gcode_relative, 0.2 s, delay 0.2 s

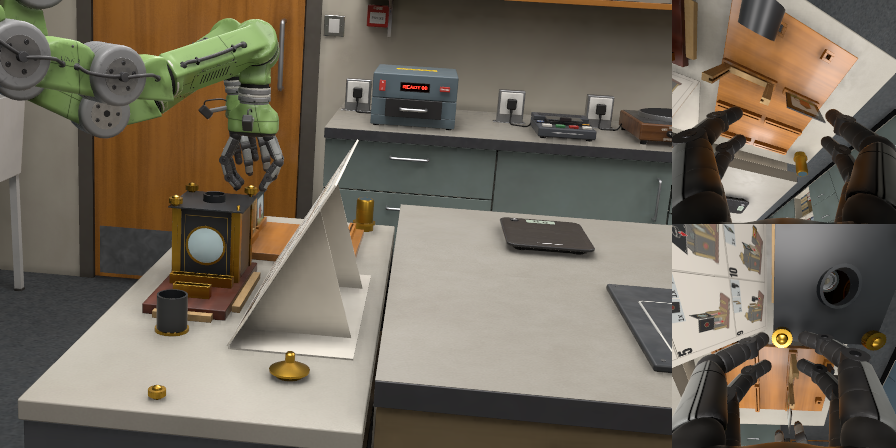R 476 257 175, 0 0 -100, -100 -6 0, 32, tips 18 -24 146, 18 24 146, -18 23 147, -18 -23 146. L 439 468 172, 18 8 -98, -38 92 0, 93, tips 18 54 147, 18 -54 146, -18 -54 147, -18 54 147. Base. Camera 768 -1437 543, -7 97 -25, 99 9 6

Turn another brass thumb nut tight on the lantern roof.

T1 G91 G1 X-4.9 Y-5.0 Z-0.2 A0.1 B0.0 C23.9 S31.3
T2 G91 G1 X0.0 Y0.0 Z0.0 A0.0 B0.0 C0.0 S93.0
